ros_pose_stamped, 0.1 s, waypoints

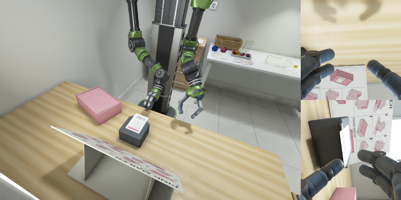R 508 129 97, 99 1 -10, 10 1 99, 20, tips 0 -19 146, 12 18 147, -12 18 147. L 484 345 127, 55 -3 -83, 15 99 6, 45, tips 0 31 145, 12 -30 147, -12 -30 147. Base. Camera 1031 346 619, -72 -28 -64, -41 91 7
right_pose: {position: {x: 0.5083, y: 0.1286, z: 0.0971}, orientation: {x: 0.522, y: 0.529, z: 0.474, w: 0.472}}
right_gripper: {position: 0.0197}
right_thumb: {thumb_x: 0.0000, thumb_y: -0.0189, thumb_z: 0.1456}
right_index: {index_x: 0.0115, index_y: 0.0176, index_z: 0.1468}
right_middle: {middle_x: -0.0115, middle_y: 0.0182, middle_z: 0.1468}
left_pose: {position: {x: 0.4838, y: 0.3455, z: 0.1272}, orientation: {x: 0.079, y: 0.954, z: 0.009, w: 0.290}}
left_gripper: {position: 0.0445}
left_thumb: {thumb_x: 0.0000, thumb_y: 0.0313, thumb_z: 0.1453}
left_index: {index_x: 0.0115, index_y: -0.0303, index_z: 0.1468}
left_middle: {middle_x: -0.0115, middle_y: -0.0303, middle_z: 0.1468}
base: {forward: 0.0000, left: 0.0000, turn_left: 0.000}

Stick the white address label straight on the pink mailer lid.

right_pose: {position: {x: 0.5603, y: 0.1304, z: 0.0791}, orientation: {x: 0.523, y: 0.531, z: 0.473, w: 0.470}}
right_gripper: {position: 0.0195}
right_thumb: {thumb_x: 0.0000, thumb_y: -0.0191, thumb_z: 0.1458}
right_index: {index_x: 0.0115, index_y: 0.0169, index_z: 0.1463}
right_middle: {middle_x: -0.0115, middle_y: 0.0176, middle_z: 0.1463}
left_pose: {position: {x: 0.4836, y: 0.3453, z: 0.1273}, orientation: {x: 0.079, y: 0.954, z: 0.009, w: 0.290}}
left_gripper: {position: 0.0450}
left_thumb: {thumb_x: 0.0000, thumb_y: 0.0323, thumb_z: 0.1461}
left_index: {index_x: 0.0115, index_y: -0.0304, index_z: 0.1468}
left_middle: {middle_x: -0.0115, middle_y: -0.0304, middle_z: 0.1468}
base: {forward: 0.0002, left: 0.0002, turn_left: 0.000}
